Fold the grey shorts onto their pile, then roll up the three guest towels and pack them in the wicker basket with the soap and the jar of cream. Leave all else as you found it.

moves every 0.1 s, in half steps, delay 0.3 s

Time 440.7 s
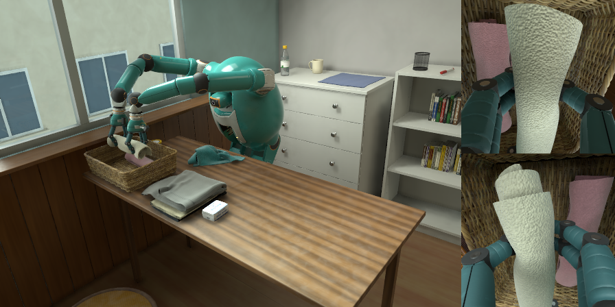C523 R353662680488599488566517573017t500480644i512515646m488514646e381577753 L380661653489599487434483427013t500519645i512489646m488489646e460589666

R501554502e500530488 L503554501
R503554501e500532488 L503554501
R502552499e501532490 L501554502
R501548502e500530488 L501548502
R500534500e500520493 L500534500
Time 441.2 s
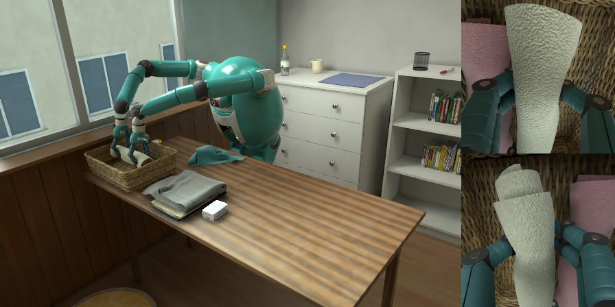C523 R354676680489599488566516573017t500480644i512515646m488514646e381584750 L380675654489599488433484427013t500519645i512489646m488489646e459598667

R500516500 L501516497
hold
hold
hold
R500504500i500495499 L500502500
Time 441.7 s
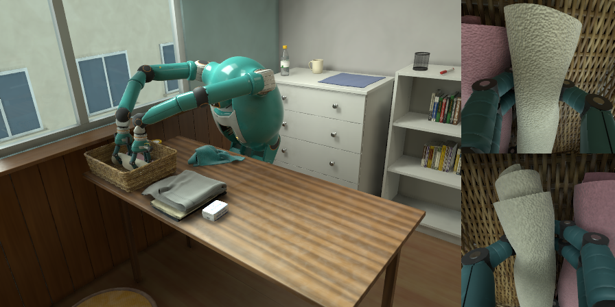C523 R354684680489599488566516573017t500480644i512515646m488514646e381589749 L380683654489599488434484427013t500519645i512489646m488489646e458604669

R500506500t500498500i500503500m500504500 L500506500t500500499i500496500m500496500
R500506500t500484502i500519502m500520502 L500508500t500516501i500478502m500479502
R500506500t500475501i500529501m500530501 L500506500t500526501i500469501m500469501
Rt500476500i500528500m500528500 L499502498t500526500i500469499m500469499
R499500498t500486499i500517499m500517499 L497502499t500515499i500481498m500481498
Ri500507499m500507499 Li500491499m500492499
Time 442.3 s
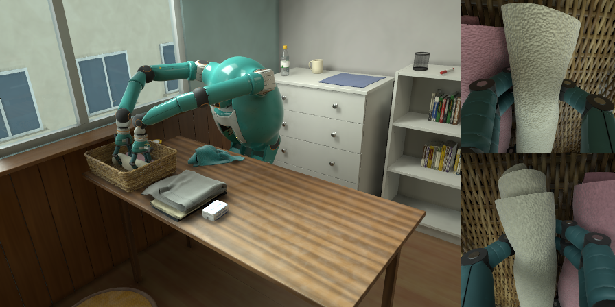C523 R354685680489599488566516573037t500471646i512525647m488525647e381590749 L380684654489599488433484427033t500528646i512478647m488478648e458605669

R499500498t500499500
L499500498i500499500
R499500498
L499500498
hold
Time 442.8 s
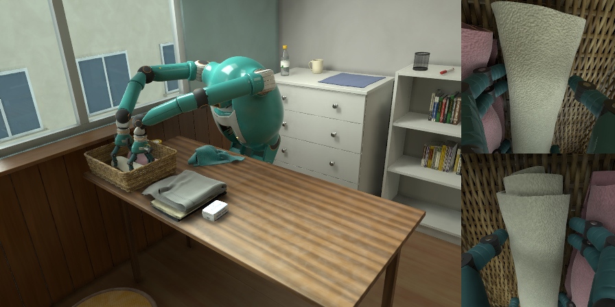C523 R354685680489599488567516573076t500452645i512546647m488546647e381590748 L380684654489599488433484427076t500547645i512454646m488454647e458607671

R499500498 L499500498
hold
R499500498
L499500498
R499500498
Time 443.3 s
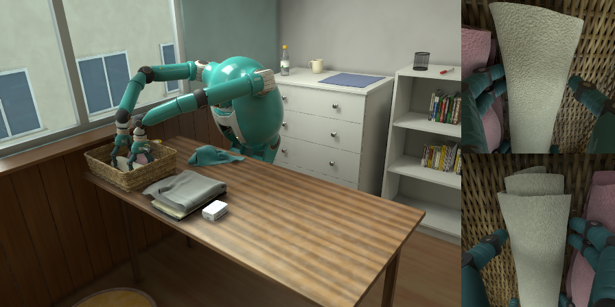C523 R353685680489599488566516573077t500453645i512546647m488546647e381591748 L380684653489599488434484427076t500547645i512454646m488454647e458608672

L499500498
R499500498
R499498498 L497498499
R499494498 L497494499
R499488498 L500490500
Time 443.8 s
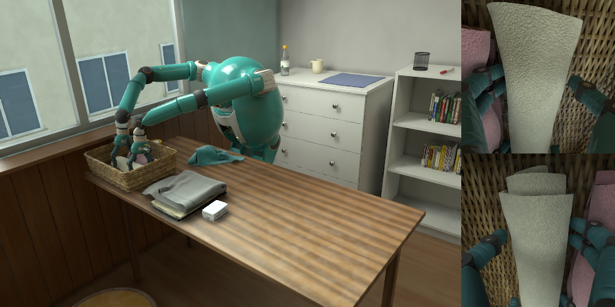C523 R353685679489599488566516573077t500453645i512546647m488546647e381591748 L379684653489599488433484427076t500547645i512454646m488454647e457608672

R500486500 L499484498
R500484500 L499482498
R498474501 L500476500
R500464500 L500464500
R500460500e501474502 L500458500
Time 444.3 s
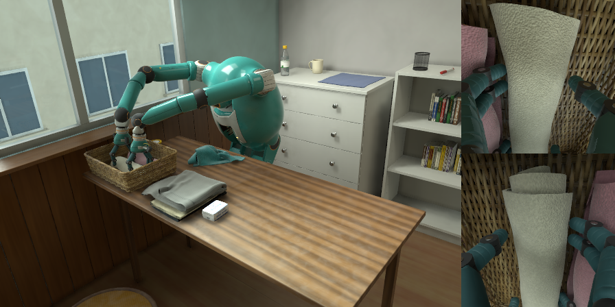C523 R353683679489599488566516573077t500453645i512546647m488546647e381590748 L379682653489599488433484427076t500547645i512454646m488454647e457606672

R500458500e502472503 L500458500
R500458500502500499500e503474508 L500458500
R501456502e501476509 L501458502
R506450506e500468514 L506452506502500499500
R508442509e502458521 L511442510
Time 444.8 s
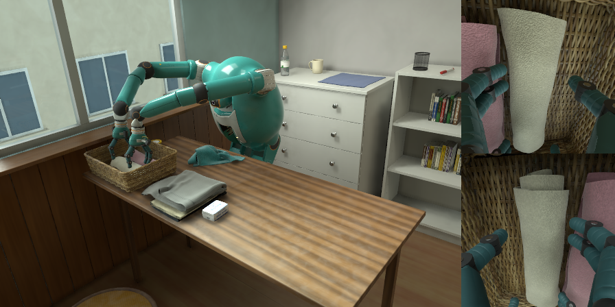C523 R353673679489599488566516573077t500453645i512546647m488546647e381583750 L379672653489599488433484427076t500547645i512454646m488454647e458597668

R512442514 L513440513
R510438512 L510436512
R510442512 L512442514
R510440512 L512440514
R512438514e505462523 L512440514
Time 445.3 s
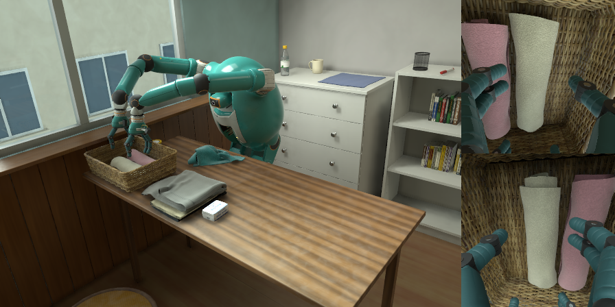C523 R355658681489599489566516573077t500453645i512546647m488546647e381573755 L381657655489599488433484427077t500547645i512454646m488454647e461584664

R510442512e507464522 L510442512
R507464507 L507464507
hold
hold
hold
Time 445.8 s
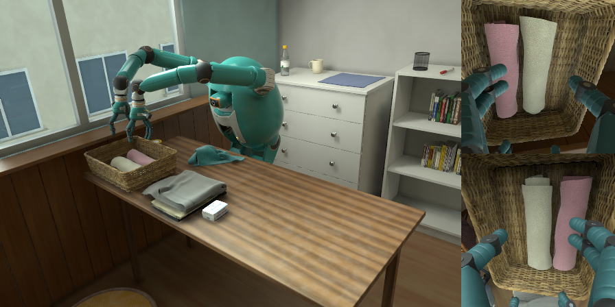C523 R358643684489599488566516573077t500453645i512546647m488546647e383565761 L384642658489599488433484427077t500547645i512454646m488454647e465573662

hold
B496503501
B489508502
B480515503
B472520505
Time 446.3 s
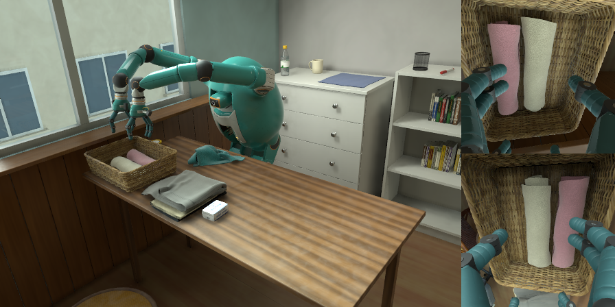C523 R358642684489599489566515573077t500453645i512546647m488546647e383565761 L384642658489599488433484427077t500547645i512454646m488454647e465573662

R507496500498500501500 B466525506
B460529507
B456532507
B453534508
B451535508
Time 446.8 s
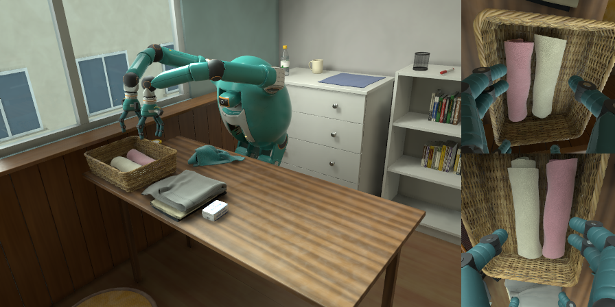C523 R375642684490599488565516574077t500453645i512546647m488546647e402565761 L402642658490599488434484426077t500547645i512454646m488454647e486573664

B451536509
B452535509
R500500500 B455533508
B458530507
B463526506
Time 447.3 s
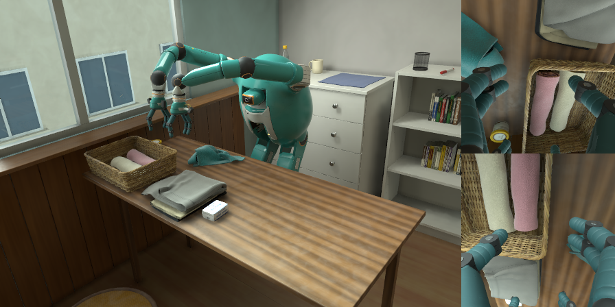C523 R410642684490599488563516576077t500453645i512546647m488546647e434565762 L437642659490599488437484424077t500547645i512454646m488454647e521573668

B470522505
B477517504
B484511503
B492505502
hold
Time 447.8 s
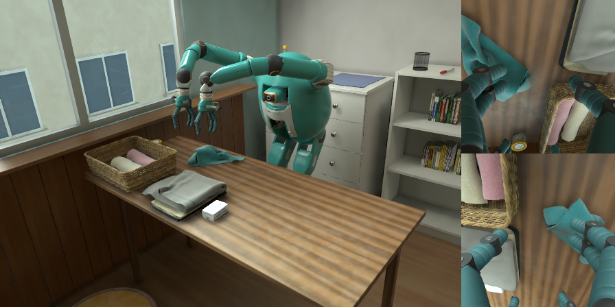C523 R436642686490599487561516578077t500453645i512546647m488546647e456565763 L464641661490599488439484423077t500547645i512454646m488454647e545573671

hold
hold
hold
hold
hold
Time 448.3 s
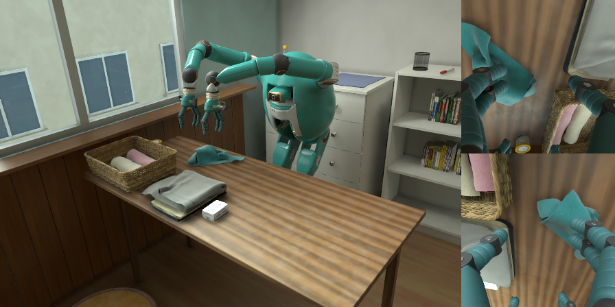C523 R439643685490599488561516578077t500453645i512546647m488546647e458565764 L467642661490599488439484422077t500547645i512454646m488454647e548573671

hold
L505504504502494499500t500498500i500502500m500501500
L514510507503486501500t500495500i500505500m500505500
L522516512503478501500i500505500
L528520517504470499500t500495500i500505500m500505500
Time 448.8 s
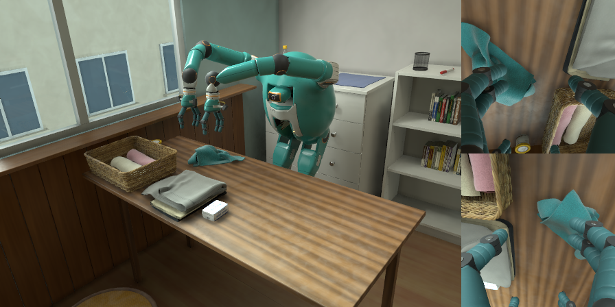C523 R440642685490599487561516578077t500453645i512546647m488546647e458565764 L468642661490599488439484422076t500547645i512454646m488454647e548573671

L529524522506468498500t500495500i500505500m500505500
L530526521506468498500t500497500i500503500m500503500
L530528521504468499500t500498500i500502500m500502500
L530528521504468499500t500497500i500503500m500502500
L530528523506468498500t500499500i500501500m500501500
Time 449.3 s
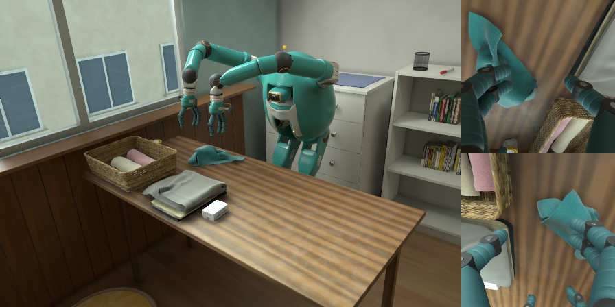C523 R440642685490599487561516578077t500453645i512546647m488546647e458565764 L475647666494599490460488409063t500540645i512460646m488460647e551570668

L531532525506468498500
L529532526506468498500t500501500
L529534526506468498500
L531534525504468499500
L532536527504468499500
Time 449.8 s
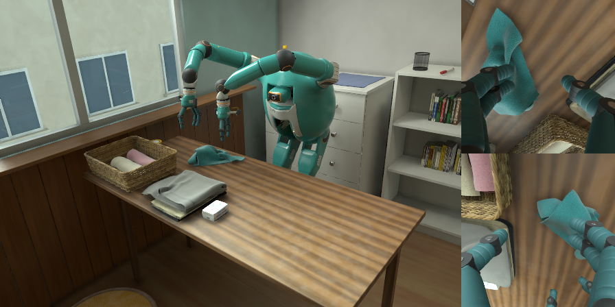C523 R440642685490599487561516578077t500453645i512546647m488546647e458565764 L483655672497600492489492401059t500538645i512462646m488462647e554568667

L531538530506468501500
L530540531507470500500
L530542531506470498500
L531542532506470498500
L526534526504474499500
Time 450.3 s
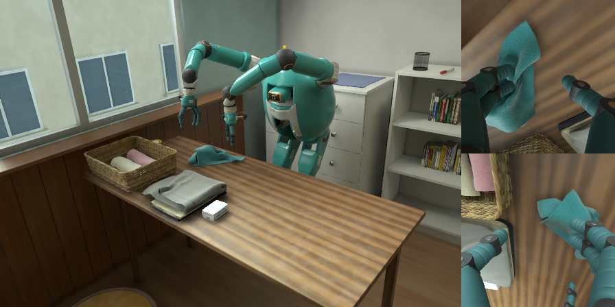C523 R440642685490599487561516578077t500453645i512546647m488546647e458565764 L491665679499600496518497402060t500539645i512462646m488462647e554567666

L518524517502482499500
L508514509502490499500
L502506503
hold
hold
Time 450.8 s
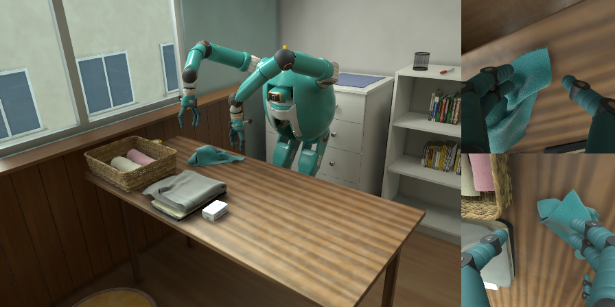C523 R440642685490599487561516578077t500453645i512546647m488546647e458565764 L498674686500600500540500408060t500539645i512462646m488462647e553568667

L503504493509498506500t500496500i500504500m500504500
L505508485519494511500t500488500i500512500m500512500
L507512481524492515500t500488500m500512500
L507512481524490515500t500492500i500507500m500508500
L507512481526490514500t500496499i500503499m500503499
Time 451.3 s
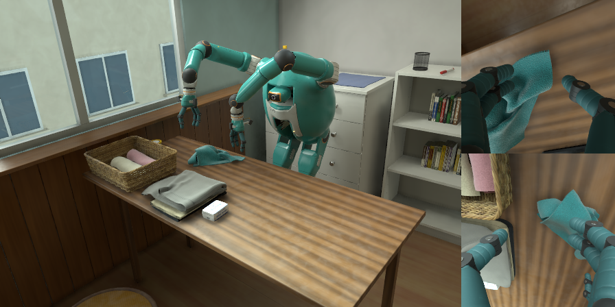C523 R440642686490599487561516578077t500453645i512546647m488546647e458565764 L498675685497600505542505409056t500537645i512464646m488464647e556570662

L505512482525492512500t500497500i500503500m500504500
L507514481523492513500t500498500i500501500m500502500
L507514481524492515500t500495499i500503500m500504499
L508514483524492515500t500499500i500501500m500501500
L505512482523492513500t500497499i500503499m500503499
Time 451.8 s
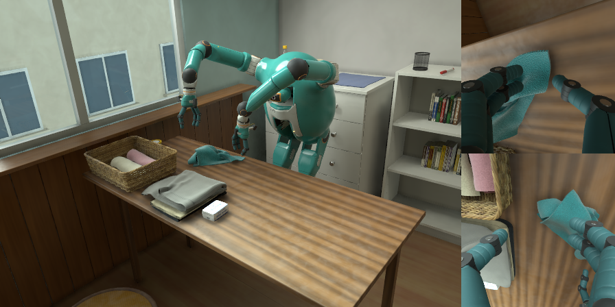C523 R440642686490599487561516578077t500453645i512546647m488546647e458565764 L499678681484595527547531417034t500526645i512474646m488475647e569579648

L503514491519494511500t500501501i500502501m500501501
L501516497515498509500t500498500i500501500m500502500
L498516501513500508500t500495499i500504499m500504499
L498516501513500508500t500501500i500501500m500499500
L499516503514500510500i500499501
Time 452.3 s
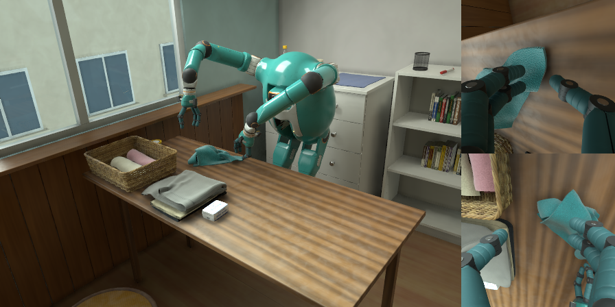C523 R440642685490599487561516578077t500453645i512546647m488546647e458565764 L500681677471585544547552429029t500523645i512477646m488477646e580592640

L498516504511500510500i500498501m500498501
L496510508506500506500
L490504514
L489500517
L489500517
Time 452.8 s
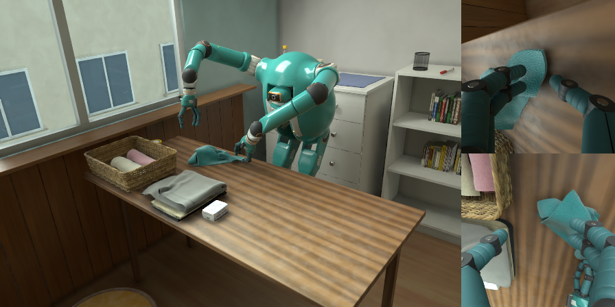C523 R440642685490599487561516578077t500453645i512546647m488546647e458565764 L500685678465577553542564435029t500524645i512477647m488477647e584602638

L489500517
L489502517
L489502517
L488500515
L492500510
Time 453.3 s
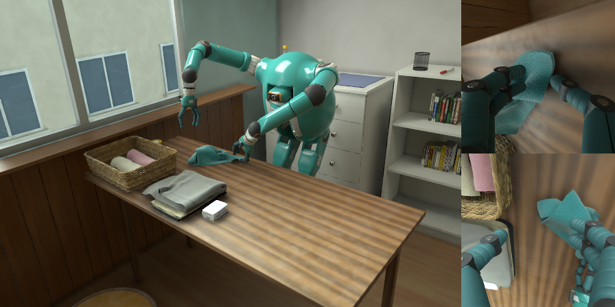C523 R440642685490599487561516578077t500453645i512546647m488546647e458565764 L497685682465577553542564436030t500524645i512477647m488477647e581602639

hold
L500500500
hold
L500500500499500498500t500502501i500498500m500498500
L497500502490498492500
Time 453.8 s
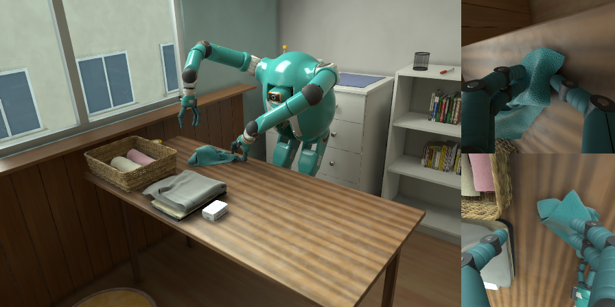C523 R440642685490599487561516578077t500453645i512546647m488546647e458565764 L495685685465577553542564435030t500524645i512477647m488477647e579602640

L494502506481498486500
L493504507475500483500t500503500
L496504508473500482500
L496504505473500482500
L498504504477500484500t500503501
L498504501486500490500t500503501
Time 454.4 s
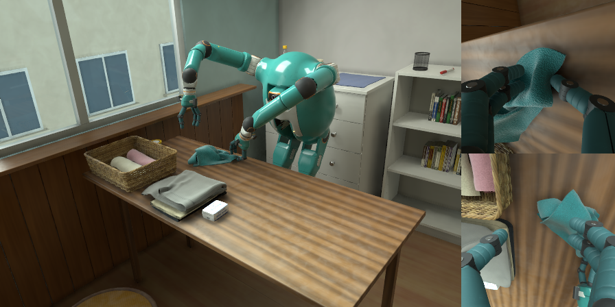C523 R440642686490599487561516578077t500453645i512546647m488546647e458565764 L494686686473587541548549427032t500524645i512475647m488475647e567590647

Lt500503501
Lt500503501
L500502500t500504501
Lt500498501i500505500m500505500
L500502500t500496501m500506500
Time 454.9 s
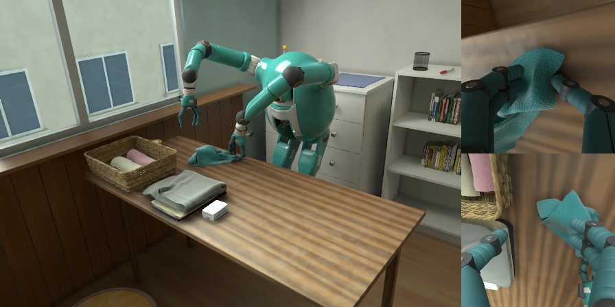C523 R440642686490599487561516578077t500453645i512546647m488546647e458565764 L494687686481594529552534422033t500525645i512475647m488475647e560584653

L502504499t500495500i500506500
L502504496t500494500i500506500m500506500
L502504496t500494500i500506500m500506500
L502504496t500495500i500506500m500506500
L504504495t500495500i500506500m500506500
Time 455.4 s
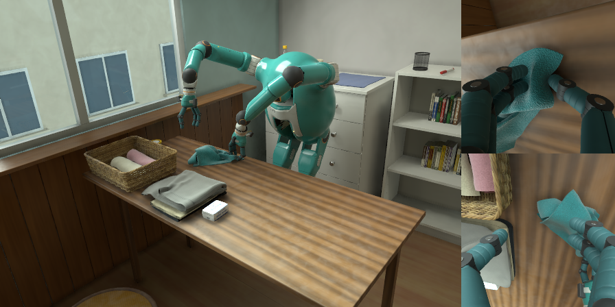C523 R440642685490599487561516578077t500453645i512546647m488546647e458565764 L494687686481594529552534422022t500520645i512481647m488481647e561584653

L504504495t500495500i500506500m500506500
L504502495t500495500i500506499m500506499
L504502495t500495500i500506499m500506499
L504504495t500495500i500506499m500506499
L504504495t500499500m500506500
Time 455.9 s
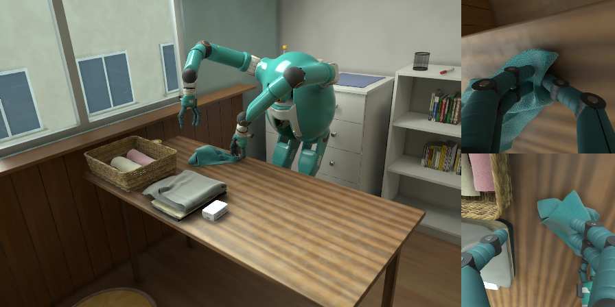C523 R440642685490599487561516578077t500453645i512546647m488546647e458565764 L495688685481594529552534422006t500512645i512489647m488489647e562584652

Lt500499499i500503499m500502499
Lt500493497i500507497m500507497
Lt500488495i500511495m500510495
L502504499t500485494i500513495m500513495
hold
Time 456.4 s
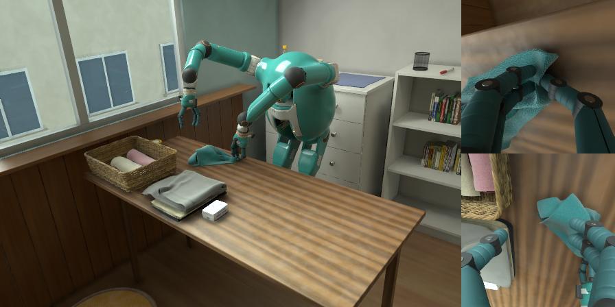C523 R440642686490599487561516578077t500453645i512546647m488546647e458565764 L496688684481594529552535422004t500511646i512490648m488490648e562585652

hold
Lm500512495
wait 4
L500494500
L500482500
L497466499t500486493
L497456499497500499500
L496452498493504497500
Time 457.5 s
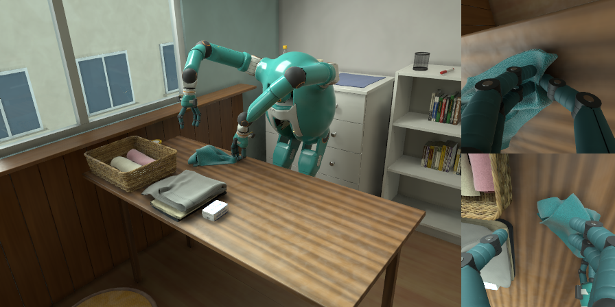C523 R440642685490599487561516578077t500453645i512546647m488546647e458565764 L496686683481594529552534422002t500510646i512490648m488491647e563583652

L494454499490508492500
L493454500487510492500
L491452501486510493500
L488452500486512490500
L488456500486510490500
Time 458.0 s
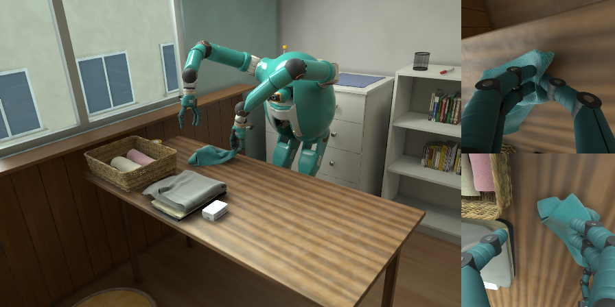C523 R440642685490599487561516578077t500453645i512546647m488546647e458565764 L495674683486596523549527417002t500510646i512490648m488491647e562574655

L491464501488508493500
L492474503492506496500
L497486502496504498500
hold
hold
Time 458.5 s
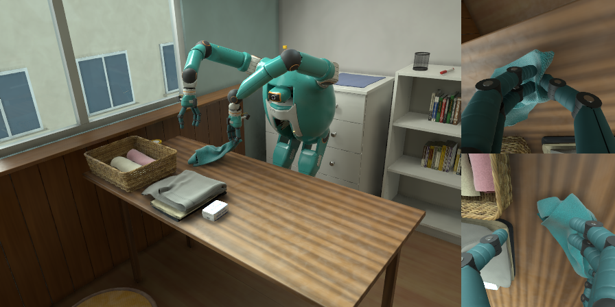C523 R440642686490599487561516578077t500453645i512546647m488546647e458565764 L493664683494599513544514411002t500510646i512490647m488491647e559566662

hold
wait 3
L493484500499498498500
L487464499496496498500
L482444498493494497500
L479432497492492496500
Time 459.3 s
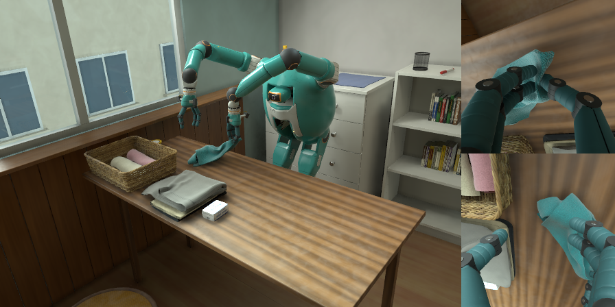C523 R440642685490599487561516578077t500453645i512546647m488546647e458565764 L492662683495599512544513411002t500510646i512490647m488491647e558566662

L478422495492492496500
L480422494491492494500
L484422494491492494500
L488422493491492497500
L492420491491490501500
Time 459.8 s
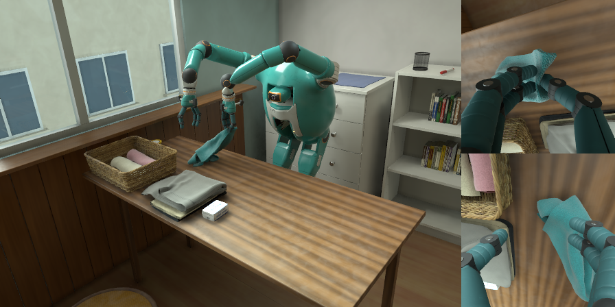C523 R440642685490599487561516578077t500453645i512546647m488546647e458565764 L487644682498600505550505414002t500510646i512491647m488491647e557558669

L495422489492488503500i500512495
L500422488493486504500
L502420489493486507500
L502420489494486509500
L504420488493488507500
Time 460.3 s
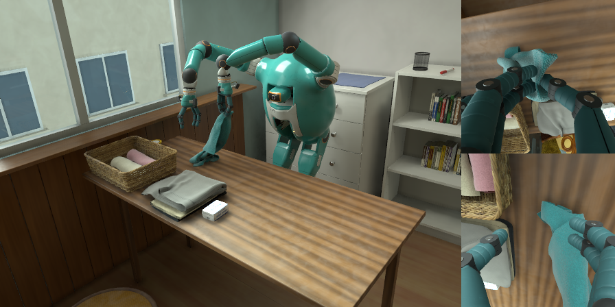C523 R440642685490599487561516578077t500453645i512546647m488546647e458565764 L485623680497600497559500419002t500510646i512491647m488491647e560549674

L506420487493488507500
L507420488494486506500
L507422488494486506500
L504422488493488507500e519470526
L506422487492488510500e520470523
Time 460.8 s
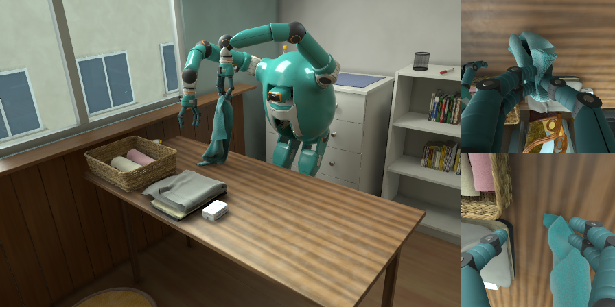C523 R440642685490599487561516578077t500453645i512546647m488546647e458565764 L486601676490599490568499427002t500510646i512491647m488491647e567539678

L506420487492488510500e518480510
L506422487492488510500e516488502
L506422484492488510500
L506424484494488509500
L507420486495490511500
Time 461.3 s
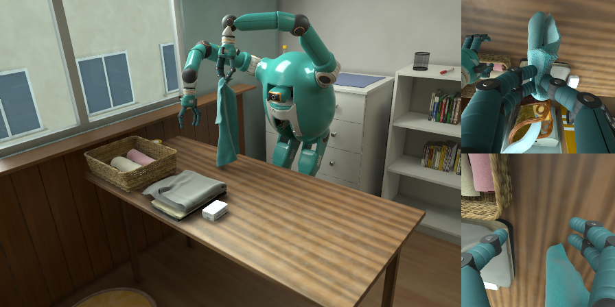C523 R440642685490599487561516578077t500453645i512546647m488546647e458565764 L488580673483597483576501435002t500510646i512491647m488491647e572533681

L507422486492490510500
L507424486492488510500
L507440488494490509500
L505456489494494506500
L503478493497496502500
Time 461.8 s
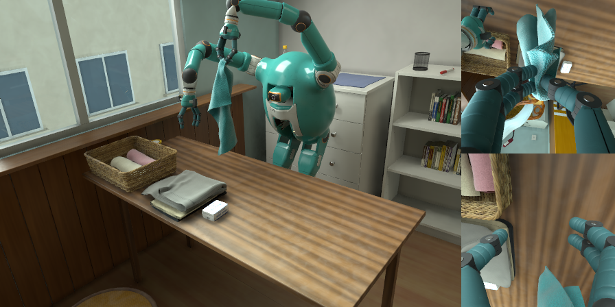C523 R440642685490599487561516578077t500453645i512546647m488546647e458565764 L489559668477594475582505443002t500510646i512491647m488491647e573530686

L500494500
L498500501
hold
hold
hold
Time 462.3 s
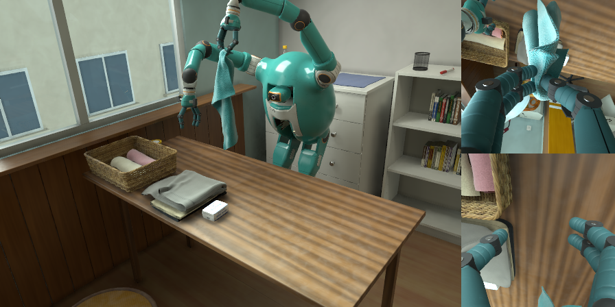C523 R440642685490599487561516578077t500453645i512546647m488546647e458565764 L490553667475593472584506446002t500510646i512491647m488491647e573529688

hold
hold
hold
hold
hold
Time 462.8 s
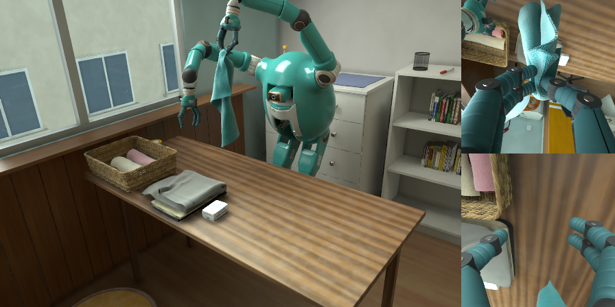C523 R440642685490599487561516578077t500453645i512546647m488546647e458565764 L490553667475593472584506446002t500510646i512491647m488491647e573529688

hold
hold
hold
hold
hold
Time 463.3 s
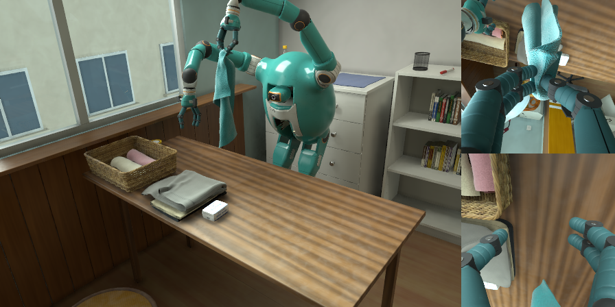C523 R440642685490599487561516578077t500453645i512546647m488546647e458565764 L490553667475593472584506446002t500510646i512491647m488491647e573529688

hold
hold
hold
hold
hold
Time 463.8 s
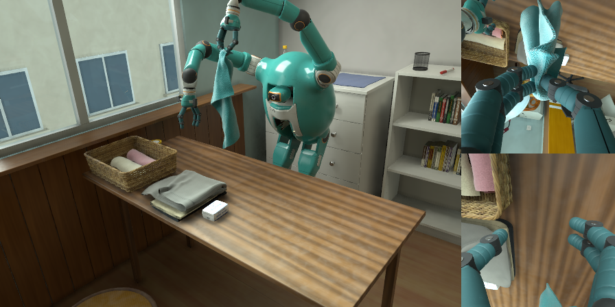C523 R440642685490599487561516578077t500453645i512546647m488546647e458565764 L490553667475593472584506446002t500510646i512491647m488491647e573529688

hold
hold
hold
B501501500
B501504500
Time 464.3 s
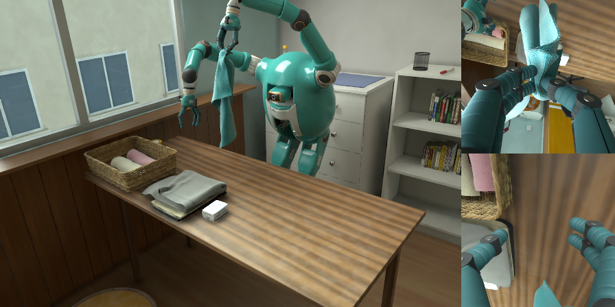C523 R440642685490599487561516578077t500453645i512546647m488546647e458565764 L490553667475593472584506446002t500510646i512491647m488491647e573529688

B502507500
B502510500
L503500498501500502500 B503512500
L502500499 B504515500
B505518501
